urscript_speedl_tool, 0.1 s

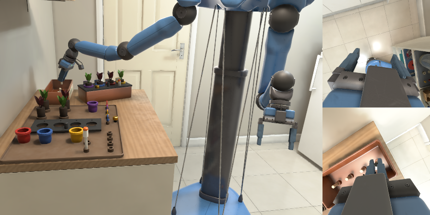R -567 412 1601, -42 90 7, 14 -1 99, 11. L 420 418 873, -9 93 -36, -97 1 25, 94. Base. Camera 495, 2 33 94, 100 -5 0

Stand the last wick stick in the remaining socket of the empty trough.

speedl(in_tool([-0.005, 0.002, 0.009, 0.00, 0.00, 0.00]), a=5) # right
rq_move(230) # right
speedl(in_tool([0.000, 0.000, 0.000, 0.00, 0.00, 0.00]), a=5) # left
rq_move(0) # left
set_base([0.000, 0.000, 0.00])
